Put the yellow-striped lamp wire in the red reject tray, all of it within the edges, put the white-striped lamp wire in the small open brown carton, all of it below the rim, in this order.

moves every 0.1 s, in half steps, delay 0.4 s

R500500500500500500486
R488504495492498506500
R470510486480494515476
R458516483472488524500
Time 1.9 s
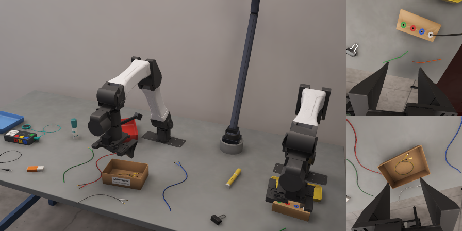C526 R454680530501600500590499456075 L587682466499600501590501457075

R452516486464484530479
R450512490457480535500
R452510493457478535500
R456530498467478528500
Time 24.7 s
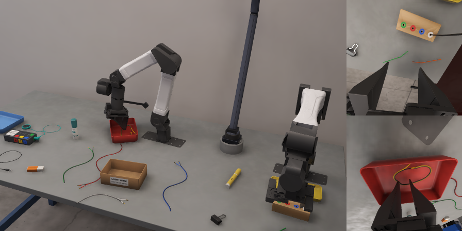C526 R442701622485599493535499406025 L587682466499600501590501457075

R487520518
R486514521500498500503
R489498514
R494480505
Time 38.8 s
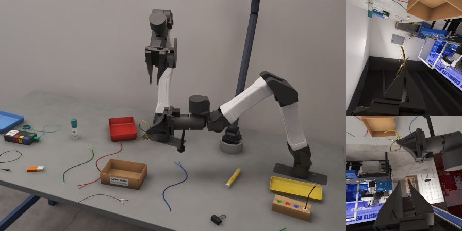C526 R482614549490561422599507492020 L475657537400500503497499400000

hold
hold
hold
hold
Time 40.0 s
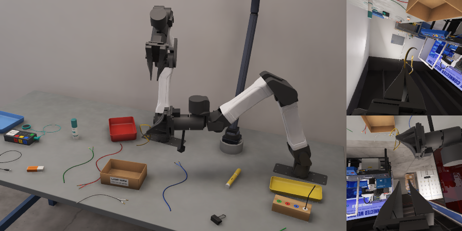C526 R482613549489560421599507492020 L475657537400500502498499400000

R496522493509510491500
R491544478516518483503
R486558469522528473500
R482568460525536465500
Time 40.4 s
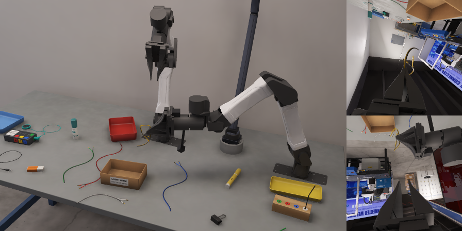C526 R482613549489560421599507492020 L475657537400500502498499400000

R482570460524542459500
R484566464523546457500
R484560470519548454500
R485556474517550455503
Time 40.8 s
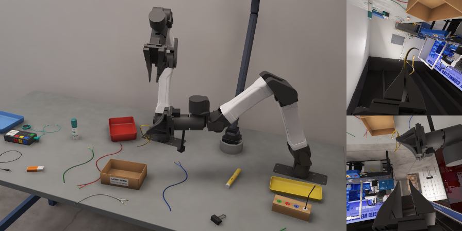C526 R481616548487563424599503486023 L475658537400500502498499400000

R483558475519550454500
R481560476521550453500
R483562475521550453500
R483562475522548455500
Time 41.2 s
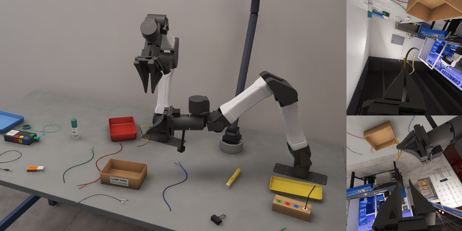C526 R477625542485573434593488465026 L475658537400500502498499400000

R487566471520542460500
R489570465519532468503
R496578466524522476500
R499582467526514485500
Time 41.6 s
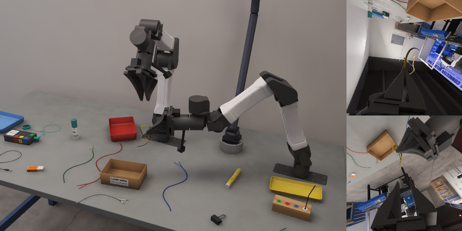C526 R473630539485579441582477448026 L475658537400500502498499400000

R499566471
R500548478513506495500
hold
hold
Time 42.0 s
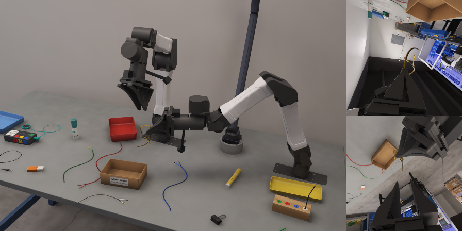C526 R472640535489587452570473434029 L475658537400500502498499400000

R500508487495502503500
R502508486488502504500
R507522487
R512530489
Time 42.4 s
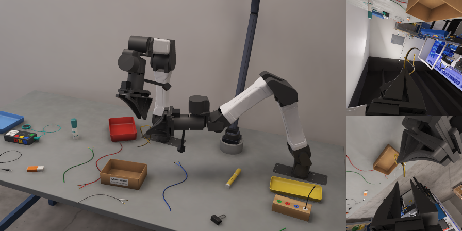C526 R472644534490590457569475432029 L475658537400500502498499400000

R511532487
R507534483491502505500
R501540479495502503500
R496542479498504501500
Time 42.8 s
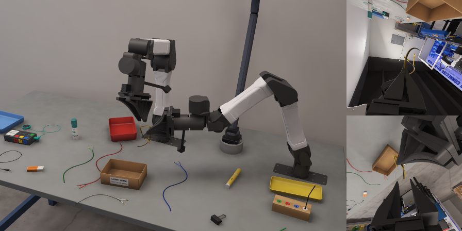C526 R472647533490590457569475432029 L475658537400500502498499400000

R495534482
hold
hold
R497506490496502502497
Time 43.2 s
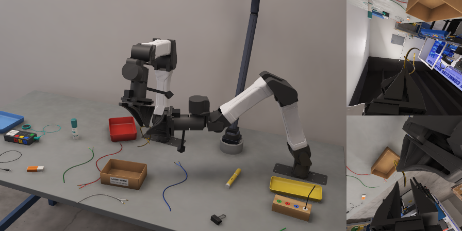C526 R474653532490589456569475432029 L475658537400500502498499400000

hold
hold
R500506496501502502497
hold
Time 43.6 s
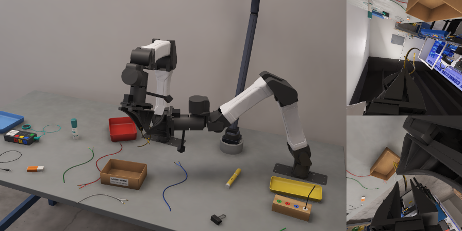C526 R474656531490589456569475432029 L475658537400500502498499400000

R500506496501502502497
hold
R500504496500502500497
hold
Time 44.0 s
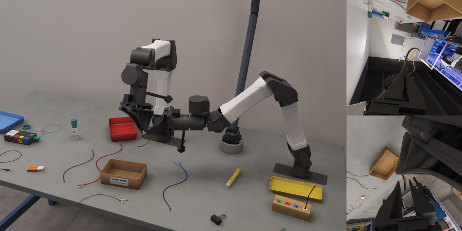C526 R473655531489589456569475432023 L475658537400500502498499400000

R500504496500502500497
hold
R500504496500502500497
hold
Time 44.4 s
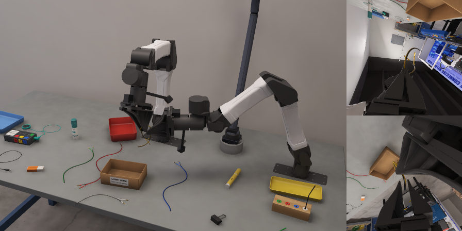C526 R474655531489589456569475432017 L475658537400500502498499400000

R500504496500502500497
hold
R500504496500502500497
hold
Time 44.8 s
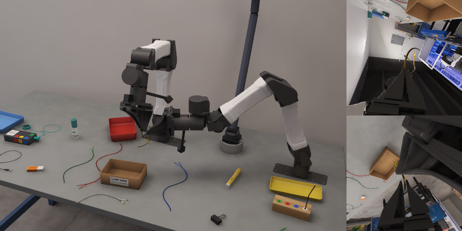C526 R474655531489589456569475432011 L475658537400500502498499400000

hold
hold
hold
hold
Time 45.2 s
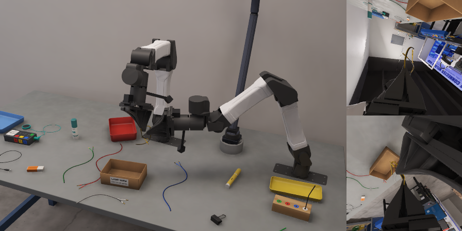C526 R474655531489589456569475432000 L475658537400500502498499400000

L503538492499496489516
hold
hold
hold
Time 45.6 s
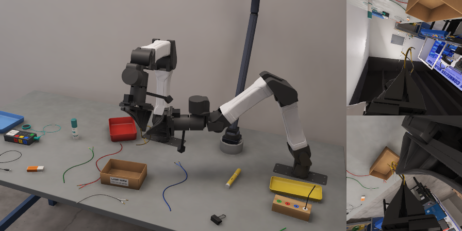C526 R474655531489589456569475432000 L475658537400500502498499400000

L512532492498498492500
L526522489500498496500
L540516486
L552508482499498498500
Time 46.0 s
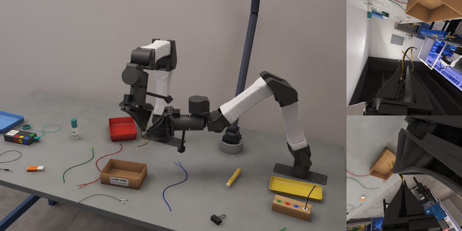C526 R474656531489589456569475432000 L475658537400501502498499400016

L555486481
L553462482
L545454486
L532462492
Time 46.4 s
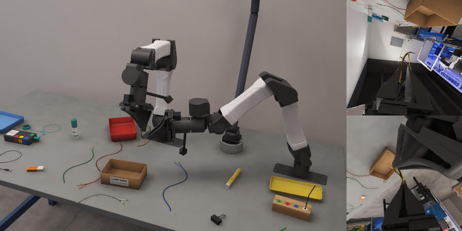C526 R474656531489589456569475432000 L477663536400505502498500400016

hold
hold
hold
hold
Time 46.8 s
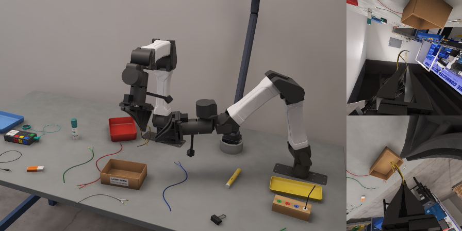C526 R474656531489589456569475432000 L484661534400505500500500400016

hold
hold
hold
R488510533504506503500 L530480498
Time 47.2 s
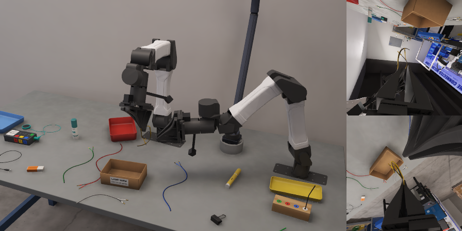C526 R474656531489589456569475432000 L485661534400504501499500400016

R475516574509510504500 L556478496499502503500
R459522613512518505500 L592488491500502496500
R448522644513522507500 L621496483500500487506
R442518658513524507500 L637500465501492475500
R445522661513524507500 L644508448503484462508
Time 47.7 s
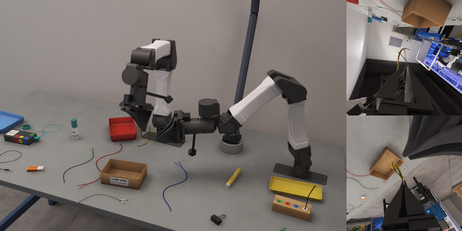C526 R473656531489589456569475432000 L485661534400504501499500400016

R444530657515522503500 L640508435503478453500
R439534653515522503500 L636508423505474448506
R431532650515520503500 L640518419507472443500
R425528647515516503500 L644528417506472438506
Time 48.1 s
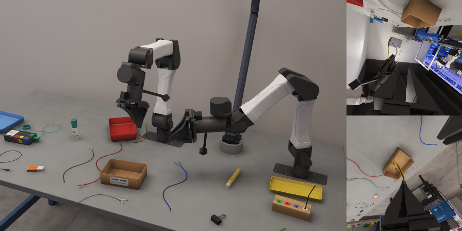C526 R467658545483590460561478424000 L497659532400506500500500400022

R419528640514514502500 L635516417507474443500
R419528636514510502500 L622498422504476451500
R432524638515510503500 L594492443503484462500
R448522644514512506500 L566494466
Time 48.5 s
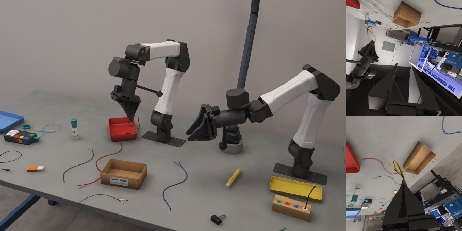C526 R457661565474591468548484414000 L513655524402519491510501400034

R467524650515514508500
R478526651515514508500
R481522633 L515500503501502493500
R477514608
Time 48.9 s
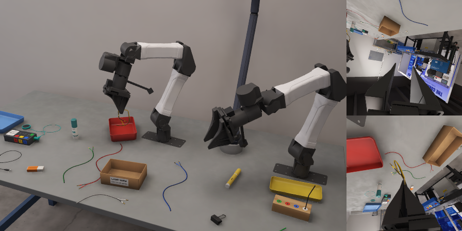C526 R444663585467592478535491407000 L528655512410538479523500403040

R476508571
R477508539502488504500
R479504515 L502482499
hold
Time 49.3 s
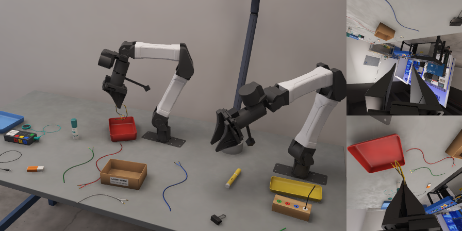C526 R441666606464593490522497402000 L533657510414546478525500403040

hold
hold
hold
hold
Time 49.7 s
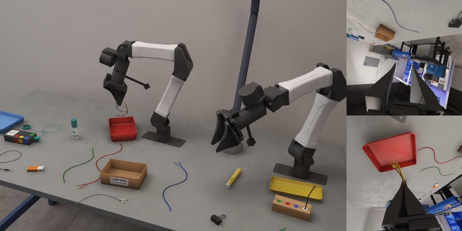C526 R439668615464593491523499403000 L533658510414546478525500403040

hold
hold
R481526507502496504500
R477556516504498503500
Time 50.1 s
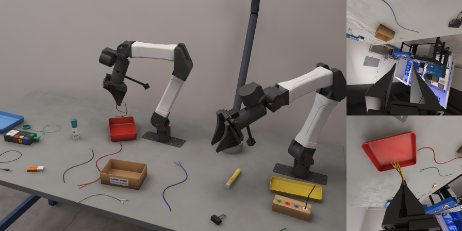C526 R439668615464593491524500403000 L533658510414546478525500403040

R476590524505498497500
R482620530507500492500
R485630523508498489500
R485626514509498491500
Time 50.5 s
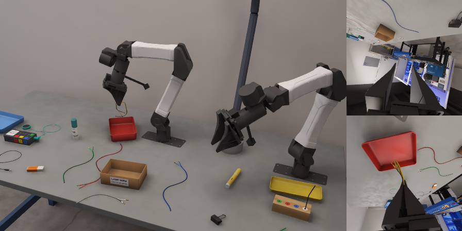C526 R439668615463593491524500403000 L533658510414546478525500403040

R486614503508498494500
R488602490507500496500
R491590482506502499500
R495582478504504500500
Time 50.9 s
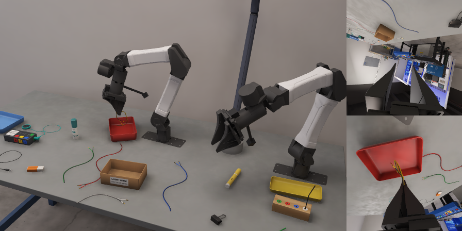C526 R439682617469595491524499403000 L533658510414546478525500403040

R501574479502504499500
R503564485502506499500
R502548490502506499500
hold
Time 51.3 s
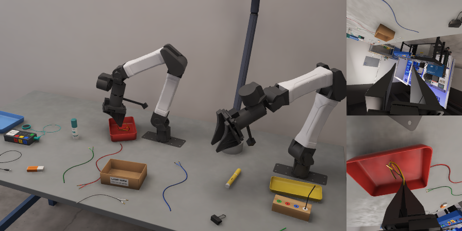C526 R439697615474596492526499404000 L533658510414546478525500403040

hold
hold
R498510501502502499500
hold
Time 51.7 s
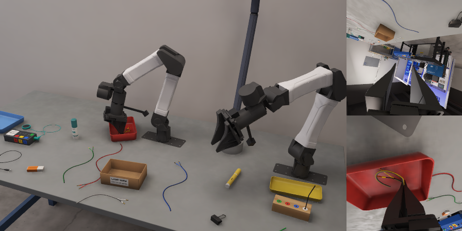C526 R440704613476597493525499403000 L533658510414546478525500403040

hold
hold
R502508499502500499516
hold
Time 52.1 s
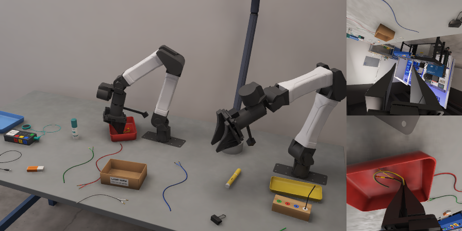C526 R440704613475596493525500403000 L533658510414546478525500403040

hold
R503508501
R505498502
R511474508501502497500
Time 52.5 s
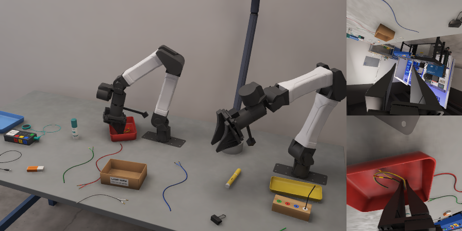C526 R440705613475597493525500403016 L533657510414546478525500403040

R516450510
R522428509499500498500
R516408510499498503500
R506398508500496509500
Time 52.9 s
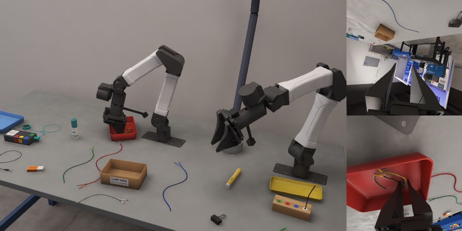C526 R440705613475597493525500403016 L533657510414546478525500403040

R506408504499496507500
R509434500
hold
R512478496
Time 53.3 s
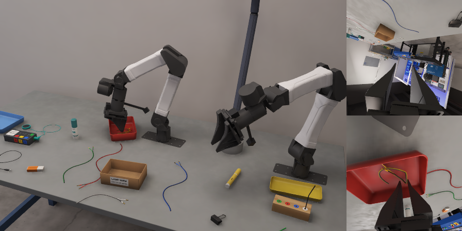C526 R440696614473596494524501403016 L533657510414546478525500403040

hold
hold
hold
hold
